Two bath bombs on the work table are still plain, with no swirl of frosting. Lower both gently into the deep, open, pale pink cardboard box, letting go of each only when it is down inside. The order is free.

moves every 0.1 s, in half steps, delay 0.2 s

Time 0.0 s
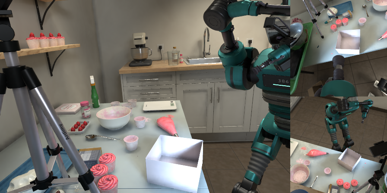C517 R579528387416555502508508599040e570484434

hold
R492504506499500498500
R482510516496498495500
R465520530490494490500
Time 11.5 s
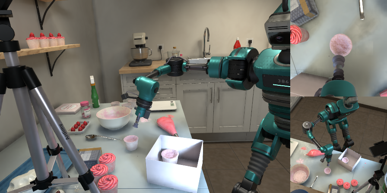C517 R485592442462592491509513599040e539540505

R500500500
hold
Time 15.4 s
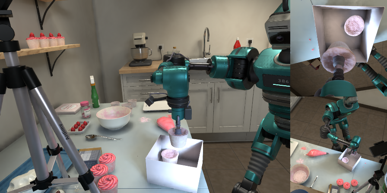C517 R526577389500600500512500599000e531531459

R502504499
hold
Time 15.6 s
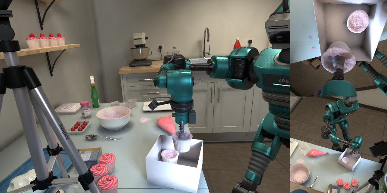C517 R527579388500600500512500599000e531532458

hold
R499516498
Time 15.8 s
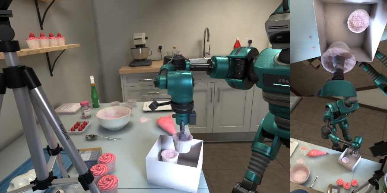C517 R527579388500600500512500599000e531532458

R499536498
R499562498
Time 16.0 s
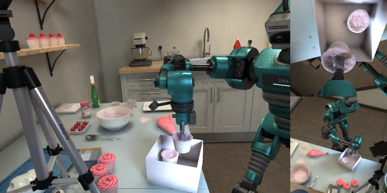C517 R527580388500600500512501599000e531533458

R499582498500502500500
R500586500
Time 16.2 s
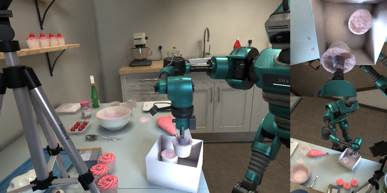C517 R527587388500600500512500599000e531536458

R500576500500500500500
R498554501
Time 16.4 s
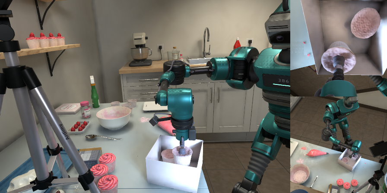C517 R527597388500600500512500599000e531541457

R500534500
R500522500
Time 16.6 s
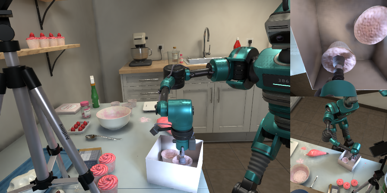C517 R527602388500600500512500599000e531543457

R500514500
hold
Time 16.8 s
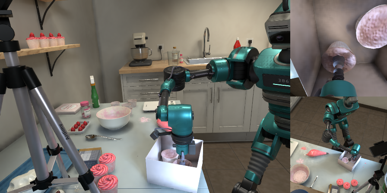C517 R527606388500600500512500599000e531545456

hold
R500500500500500500530
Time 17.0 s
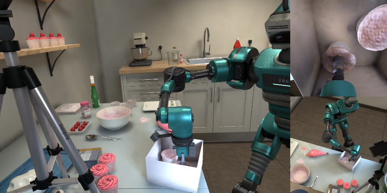C517 R527607388500600500512500599000e531545456

hold
hold
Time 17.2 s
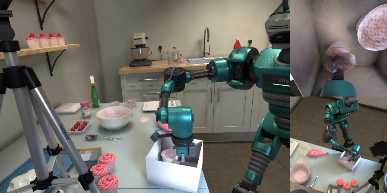C517 R527607388500600500512500599000e531545456

hold
R500498500
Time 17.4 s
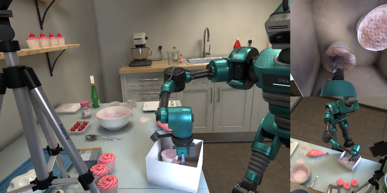C517 R527607388500600500512500599040e531545456

R500484500
R500462500497500502500
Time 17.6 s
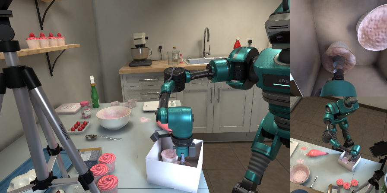C517 R527606388500600500512500599040e531545456

R500436500490500510500
R502414503485500516500e495450531
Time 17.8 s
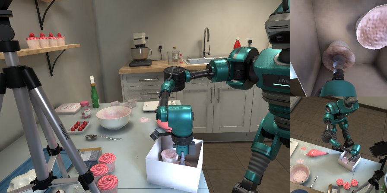C517 R527602388499600499512501599040e531544457

R510402510478500521500
R520404520476500525500
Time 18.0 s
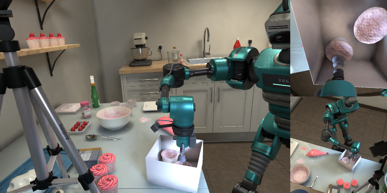C517 R527593388493599493512508599040e530538461

R535414534474500526500
R548428549473500524500
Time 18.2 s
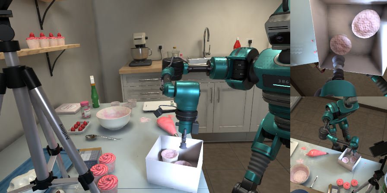C517 R529585390486598486511516598040e530535464

R560446563475500523500
R566458568478500524500
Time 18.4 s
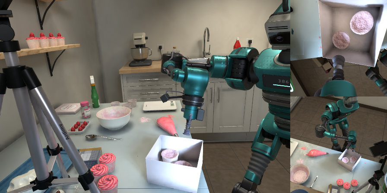C517 R535574396474593473508530595040e531530476

R566466568486500515500e516482560
R563472563
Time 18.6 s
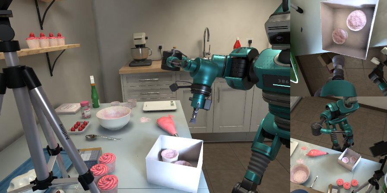C517 R540570401468589467506537593040e532529481

R548480549503500498500
R532488534507500493500
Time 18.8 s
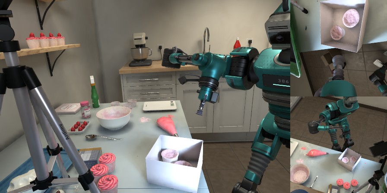C517 R547566409464585463504542591040e533527488

R516494515
hold
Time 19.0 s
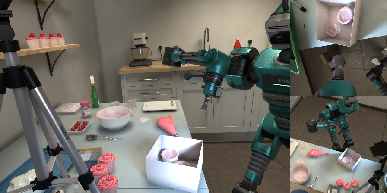C517 R553564414465587464505540592040e535526492

R500500500
hold
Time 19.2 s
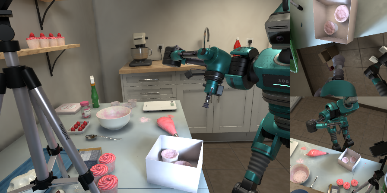C517 R553564415466587465505539592040e535526492

hold
hold
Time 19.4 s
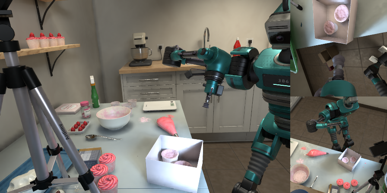C517 R553564415466587465505539592040e535526492

hold
hold
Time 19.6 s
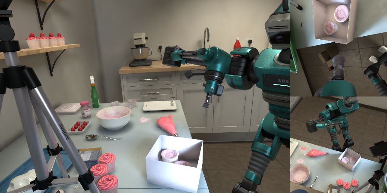C517 R553564415466587465505539592040e535526492

hold
hold
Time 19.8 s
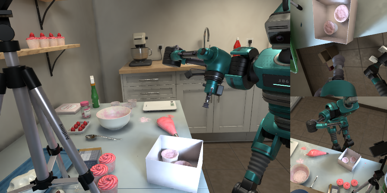C517 R553564415466587465505539592040e535526492

hold
hold
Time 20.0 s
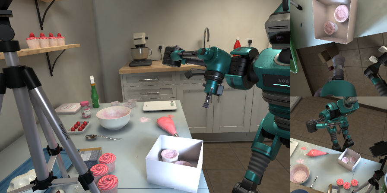C517 R553564415466587465505539592040e535526492

done
